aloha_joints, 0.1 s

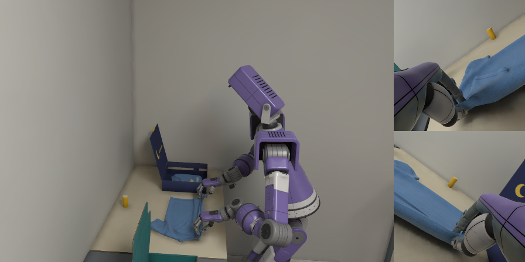R joints 10 51 -50 128 -33 -58 78, 351 -158 45, 37 2 -93, 93 5 37, 0, tips 16 41 123, 21 57 125, 4 56 125, -12 51 122. L joints 13 49 -58 130 -38 -69 84, 335 152 45, 37 2 -93, -93 -5 -37, 2, tips 16 -41 122, 21 -58 125, 4 -58 125, -13 -54 122. Torso joints 495. Base. Camera 263 1524 1008, 7 -94 -32, -99 -9 4
[0.234, 0.860, -1.004, 2.262, -0.661, -1.201, 1.468, 0.02, 0.016, -0.041, 0.122, 0.021, -0.058, 0.125, 0.004, -0.058, 0.125, -0.013, -0.054, 0.122, 0.177, 0.883, -0.864, 2.240, -0.580, -1.016, 1.368, 0.00, 0.016, 0.041, 0.123, 0.021, 0.057, 0.125, 0.004, 0.056, 0.125, -0.012, 0.051, 0.122, 0.495, 0.000, 0.000, 0.000]

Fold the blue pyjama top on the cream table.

[0.206, 0.857, -1.018, 2.244, -0.704, -1.191, 1.498, 0.00, 0.017, -0.048, 0.120, 0.020, -0.050, 0.122, 0.004, -0.056, 0.124, -0.012, -0.053, 0.121, 0.145, 0.880, -0.871, 2.220, -0.627, -0.999, 1.400, 0.00, 0.016, 0.051, 0.119, 0.021, 0.048, 0.122, 0.004, 0.053, 0.123, -0.012, 0.052, 0.122, 0.496, 0.000, 0.000, 0.000]
